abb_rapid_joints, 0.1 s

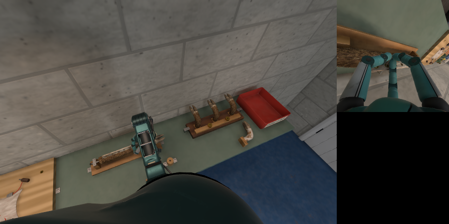R joints -36 15 92 -9 -108 -94, 349 275 98, -33 41 -85, -51 68 53, 3, tips 0 -12 153, 7 4 153, -8 5 153. Torso joints 794. Base. Head 17 54. Camera 100 22 860, 56 17 -81, 30 -96 0
MoveAbsJ [-36.4,15.4,91.5,-8.6,-107.7,-93.7], vmax, fine, tool0;
g_MoveTo 3.3;
Set_thumb [0.0,-12.4,152.8];
Set_index [7.3,4.2,152.9];
Set_middle [-7.9,4.6,152.9];
Set_torso [794.2];
Set_base [0.0,0.0,0.0];
Set_head [17.2,53.9];

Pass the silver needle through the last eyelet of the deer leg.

MoveAbsJ [-36.4,13.5,94.4,-8.6,-108.6,-94.0], vmax, fine, tool0;
g_MoveTo 0.0;
Set_thumb [0.0,-6.5,150.1];
Set_index [3.7,2.2,150.9];
Set_middle [-6.4,4.3,152.3];
Set_base [-0.1,0.0,0.0];
